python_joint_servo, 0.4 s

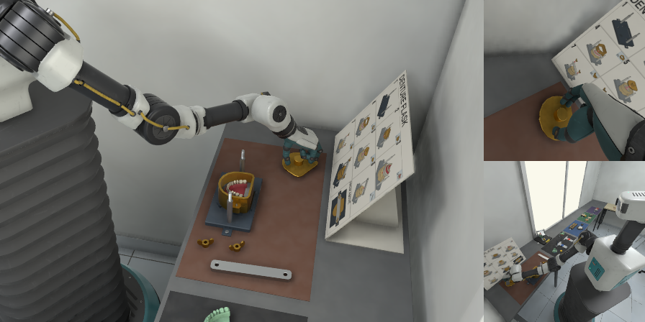R joints 34 9 45 -11 -47 30, 607 -371 25, 0 -1 -100, 88 -47 0, 49, tips 15 14 125, 24 77 126, 7 80 126, -10 40 66, -22 39 59. Torso joints 445. Base. Camera -304 -1042 999, 53 53 -66, 72 -69 4
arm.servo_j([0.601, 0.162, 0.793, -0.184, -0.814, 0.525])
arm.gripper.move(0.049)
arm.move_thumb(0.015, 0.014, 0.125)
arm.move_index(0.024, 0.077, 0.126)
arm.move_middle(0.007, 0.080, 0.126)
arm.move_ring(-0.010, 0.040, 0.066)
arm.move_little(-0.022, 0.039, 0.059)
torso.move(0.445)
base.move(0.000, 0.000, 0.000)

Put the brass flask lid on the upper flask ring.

arm.servo_j([0.600, 0.162, 0.791, -0.184, -0.812, 0.527])
arm.gripper.move(0.034)
arm.move_thumb(0.015, 0.026, 0.124)
arm.move_index(0.023, 0.070, 0.125)
arm.move_middle(0.006, 0.070, 0.125)
arm.move_little(-0.021, 0.039, 0.059)
